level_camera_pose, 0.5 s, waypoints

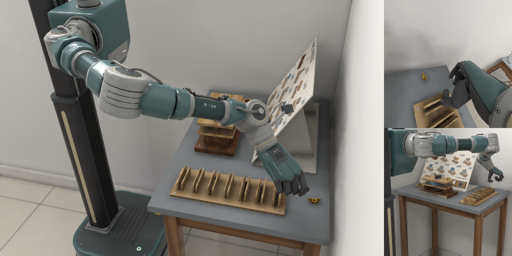R 220 689 712, 20 98 5, 49 -6 -87, 19, tips 17 23 106, 17 71 107, 6 44 74, -10 40 66, -21 40 59. Base. Camera 1540, -3 56 83, 100 5 0
R555672428520598505549494413019t500500500i500500500m500500500r500500500l500500500 B500500500

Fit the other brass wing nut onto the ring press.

R572683431521598505548494413019l499500499
